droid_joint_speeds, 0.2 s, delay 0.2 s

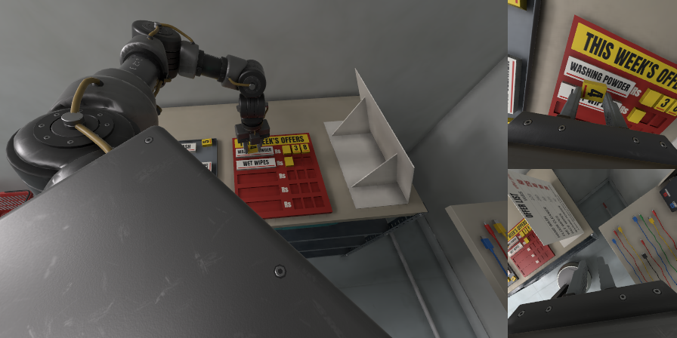R joints -55 147 68 82 -75 26 114, 624 -274 470, 23 19 -96, 47 -88 -6, 20. L joints 72 55 -98 100 -69 -14 11, 454 399 75, 0 0 -100, 85 -52 0, 39. Torso joints 838. Base. Head 44 58. Camera 100 48 720, 38 37 -85, 70 -72 0

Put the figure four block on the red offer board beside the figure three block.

[0.00, 0.00, 0.00, 0.00, 0.00, 0.00, 0.00, 0.82, -0.03, -0.25, 0.11, -0.18, -0.11, 0.00, 0.77, 0.72, 0.000, 0.000, 0.000, 0.00, 0.00, 0.00]
